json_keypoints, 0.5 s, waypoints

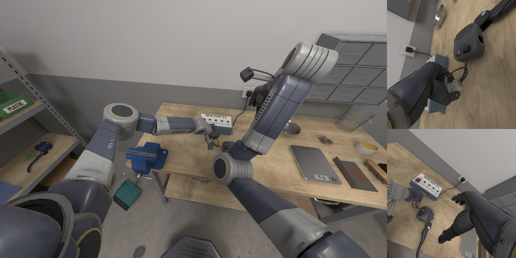R 550 -145 340, 0 0 -100, 100 0 0, 96, tips 15 -12 123, 21 106 124, 4 106 125, -13 107 122, -28 104 102. L 652 0 45, 29 18 -94, -53 85 0, 15, tips 18 -24 124, 20 -63 126, 6 -45 63, -10 -43 56, -22 -42 51. Camera 127 15 637, 70 12 -70, 17 -99 0
{"right": {"points": [550.3, -145.5, 459.5, 492.0, -145.4, 339.7, 608.0, -145.2, 339.4], "thumb": [14.9, -12.0, 123.1], "index": [21.1, 105.6, 124.2], "middle": [3.9, 106.3, 125.3], "ring": [-12.6, 106.7, 121.6], "little": [-28.2, 104.4, 102.2]}, "left": {"points": [617.2, -22.0, 157.6, 642.8, 14.5, 44.8, 661.4, -15.5, 44.8], "thumb": [18.0, -23.9, 124.3], "index": [20.3, -63.5, 125.7], "middle": [6.4, -44.8, 62.9], "ring": [-10.5, -43.3, 56.0], "little": [-22.0, -41.8, 51.0]}}

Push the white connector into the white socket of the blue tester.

{"right": {"points": [550.1, -145.6, 459.5, 491.9, -145.4, 339.6, 607.9, -145.2, 339.4]}, "left": {"points": [638.4, -20.4, 146.7, 678.2, -5.2, 34.1, 681.0, -25.1, 34.2], "thumb": [21.6, -50.0, 116.3], "index": [19.8, -38.8, 114.9], "middle": [6.4, -44.4, 63.3], "ring": [-10.2, -43.3, 55.8], "little": [-21.4, -41.1, 51.3]}}
